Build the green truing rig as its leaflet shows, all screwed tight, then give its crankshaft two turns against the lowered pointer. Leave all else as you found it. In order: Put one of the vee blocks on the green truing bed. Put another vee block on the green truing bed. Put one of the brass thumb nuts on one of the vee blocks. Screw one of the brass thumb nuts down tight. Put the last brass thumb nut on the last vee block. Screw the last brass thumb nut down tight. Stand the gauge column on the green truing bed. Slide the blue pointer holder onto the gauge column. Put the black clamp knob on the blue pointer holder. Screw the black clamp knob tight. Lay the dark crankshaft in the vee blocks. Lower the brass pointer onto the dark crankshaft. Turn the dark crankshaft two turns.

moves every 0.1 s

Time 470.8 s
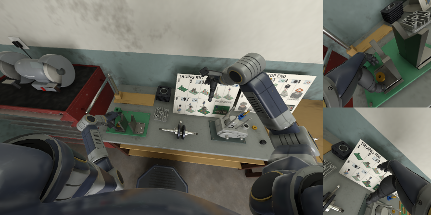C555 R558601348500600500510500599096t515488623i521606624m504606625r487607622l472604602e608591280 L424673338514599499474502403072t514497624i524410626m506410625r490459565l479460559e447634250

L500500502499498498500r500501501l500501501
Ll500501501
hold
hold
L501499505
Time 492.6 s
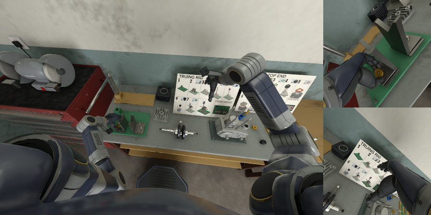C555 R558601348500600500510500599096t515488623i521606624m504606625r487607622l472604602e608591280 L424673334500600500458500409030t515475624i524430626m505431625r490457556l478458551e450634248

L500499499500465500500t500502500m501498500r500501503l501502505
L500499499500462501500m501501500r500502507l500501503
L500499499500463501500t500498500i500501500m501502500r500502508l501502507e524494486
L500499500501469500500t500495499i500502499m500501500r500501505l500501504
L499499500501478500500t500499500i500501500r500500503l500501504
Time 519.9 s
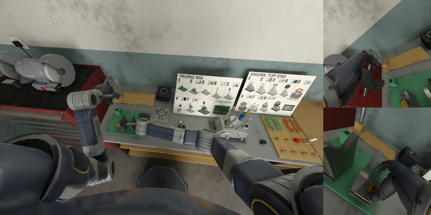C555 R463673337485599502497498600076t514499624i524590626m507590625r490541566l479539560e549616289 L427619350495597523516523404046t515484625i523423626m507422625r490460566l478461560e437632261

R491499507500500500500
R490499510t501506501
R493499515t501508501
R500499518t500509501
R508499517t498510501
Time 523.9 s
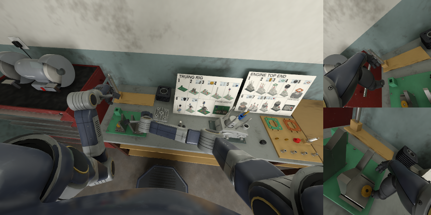C555 R466673339485599502497498600066t508509624i524590626m507590625r490541566l479539560e551617288 L427619350495597523516523404046t515484625i523423626m507422625r490460566l478461560e436632261

R486500489t504489500
R484500495t508492500
R484499502t511497501
R486498509t511501501
R491498515t509505501
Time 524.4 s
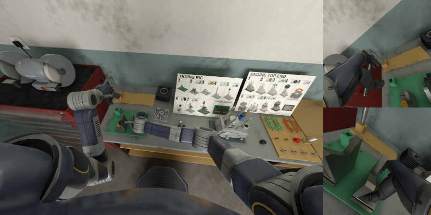C555 R460674340485599502496498600079t518496624i524590626m507590625r490541566l479539560e545615290 L427619350495597523516523404046t515484625i523423626m507422625r490460566l478461560e437632261

R499499517t504507501
R507499515t500507501
R515498510t497506500e511498503
R520499503t495504500
R518500492t493501500
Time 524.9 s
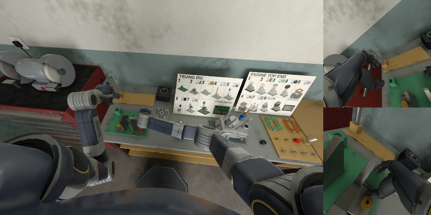C555 R465673346485599502497498600066t520508625i524590626m507590625r490541566l479539560e548614291 L428619350495597523516523404046t515484625i523423626m507422625r490460566l478461560e437632261

R513500484t493498500
R504501481t494494500
R495501480t495490499
R489500485t500490499
R486500490t504491499
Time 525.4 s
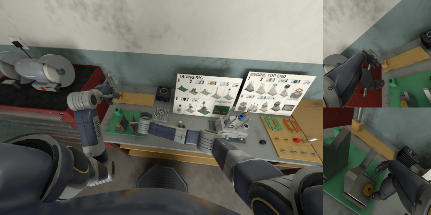C555 R465674338485599502496498600072t506503623i524590626m507590625r490541566l479539560e550617288 L427619350495597523516523404046t515484625i523423626m507422625r490460566l478461560e437632261

R484499496t508493500
R484499501t510498501
R486498508t512501501
R491498514t510505501
R499498518t505507501
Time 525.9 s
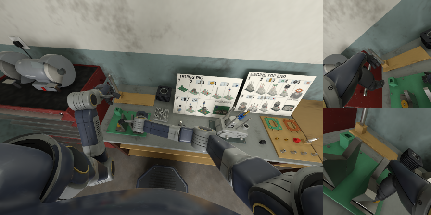C555 R459674342485599502496498600077t520498624i524590626m507590625r490541566l479539560e544614291 L428619350495597523516523404046t515484625i523423626m507422625r490460566l478461560e437632261

R506499516t500507501
R514499510t497506500e510499504
R520499503t495504500
R519499492t494501500
R513500484t493498500
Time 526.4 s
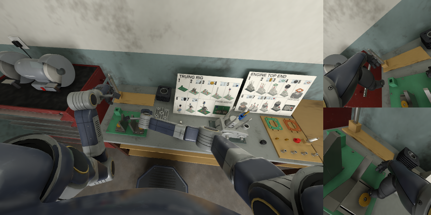C555 R467673344485599502497498600064t518510625i524590626m507590625r490541566l479539560e549615290 L428619350495597523516523404046t515484625i523423626m507422625r490460566l478461560e437632261

R503501481t494495500
R495500480t496492499
R489500479t500490499
R487500480t504490500
R490499486t507492500
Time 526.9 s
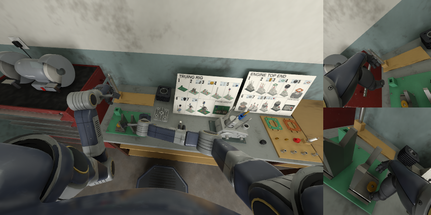C555 R464674335485599502496498600074t513501624i524590626m507590625r490541566l479539560e550618287 L427619350495597523516523404046t515484625i523423626m507422625r490460566l478461560e437632261

Rt504498500
Rt502502500
Rt501504501
R501499500
R500498504t500502500
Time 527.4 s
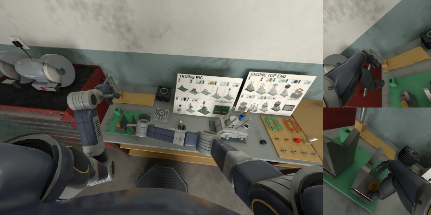C555 R464674335485599502497498600072t515503625i524590626m507590625r490541566l479539560e549618287 L427619350495597523516523404046t515484625i523423626m507422625r490460566l478461560e437632261

R499498509
R494499508
R490499506
R490498510t501506501e488490509
R493498515t501507501
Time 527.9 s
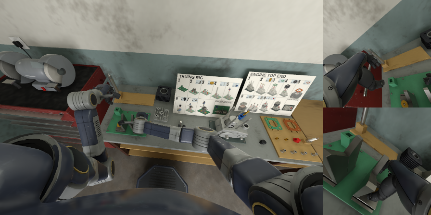C555 R459674340485599502496498600077t516498624i524590626m507590625r490541566l479539560e545615290 L427619350495597523516523404046t515484625i523423626m507422625r490460566l478461560e437632261

R500499518t500508501
R508499517t498509501
R516499511t496506500
R521500502
R518500492t499498500
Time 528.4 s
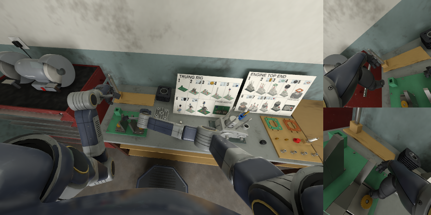C555 R465674345485599502497498600067t514508625i524590626m507590625r490541566l479539560e547614291 L428619350495597523516523404046t515484625i523423626m507422625r490460566l478461560e437632261

R512499485t500496500
R503500482t501495500
R495500482t501492499
R489500486t503492499e494499502
R486500490t506491499e490496505
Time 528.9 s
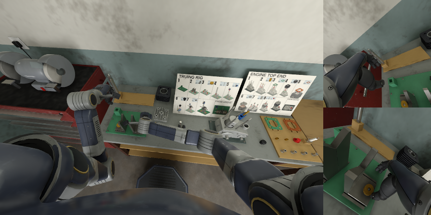C555 R465674338485599502496498600072t507502623i524590626m507590625r490541566l479539560e550617288 L427619350495597523516523404046t515484625i523423626m507422625r490460566l478461560e436632261

R484499496t510494500
R484499502t512499501
R486498509t513502501
R491499515t509505501
R499499517t503506501
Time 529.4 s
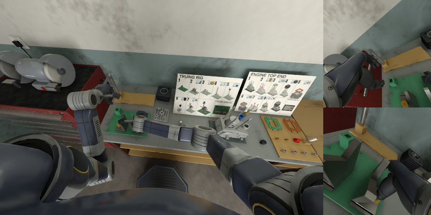C555 R459674342485599502497498600075t521500624i524590626m507590625r490541566l479539560e544614291 L428619350495597523516523404046t515484625i523423626m507422625r490460566l478461560e437632261

R507499515t499505501
R515498509t495503500
R520499501t494501500
R518500492t493499499
R512501484t493496499
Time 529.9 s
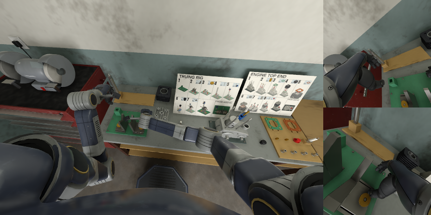C555 R467673344484599502497497600064t518511625i524590626m507590625r490541566l479539560e549615290 L428619350495597523516523404046t515484625i523423626m507422625r490460566l478461560e437632261

R504501480t494493499e507505495
R496501479t494488499
R490500479t500489500
R487500480t504491500
R492499488t505496500
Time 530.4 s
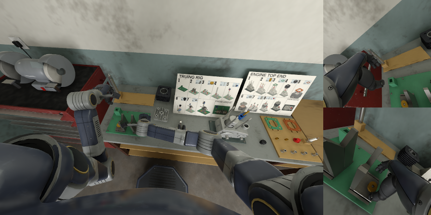C555 R464674335485599502496497600076t512499624i524590626m507590625r490541566l479539560e550617288 L427619350495597523516523404046t515484625i523423626m507422625r490460566l478461560e437632261

Rt503502500
Rt502504501
R501500499t502504501
R500499500
R500499504
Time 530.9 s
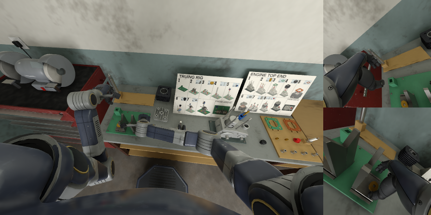C555 R463674335485599502497498600072t515502625i524590626m507590625r490541566l479539560e549617287 L427619350495597523516523404046t515484625i523423626m507422625r490460566l478461560e437632261

R499498508t500501500
R495499508
R491499507t500504500
R490498510t501507500
R493498514t501509501
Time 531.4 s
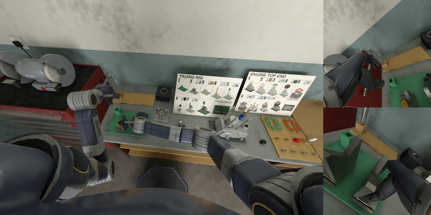C555 R459673340485599501497498600076t517499624i524590626m507590625r490541566l479539560e545615290 L427619350495597523516523404046t515484625i523423626m507422625r490460566l478461560e437632261

R500499517t499509501
R508500517t497508500
R516499511t496505500
R521499503t497501500e518503499
R518499492t499497500
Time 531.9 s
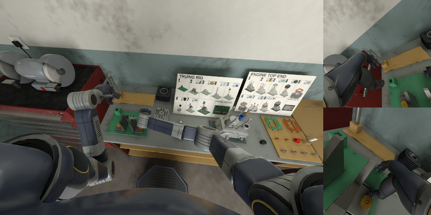C555 R465673345485599502497498600067t515508625i524590626m507590625r490541566l479539560e547614291 L428619350495597523516523404046t515484625i523423626m507422625r490460566l478461560e437632261

R512500485t500496500
R503501482t500494500
R495500482t502493500
R489499486t503492500
R486500490t507492500
